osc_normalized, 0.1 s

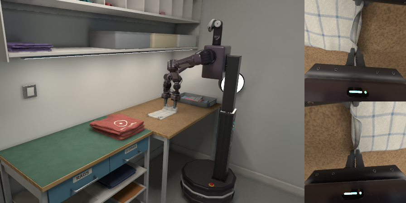R 518 -37 849, 1 10 -99, 13 99 10, 3. L 405 -19 849, 1 10 -99, -13 -99 -10, 4. Base. Camera -401 1974 1517, 45 -85 -28, -88 -48 3

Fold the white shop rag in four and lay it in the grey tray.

[0.011, 0.036, 0.078, 0.029, -0.002, -0.028, 0.97, 0.012, 0.044, 0.072, 0.025, -0.003, -0.036, 0.94, 0.000, 0.000, 0.000]
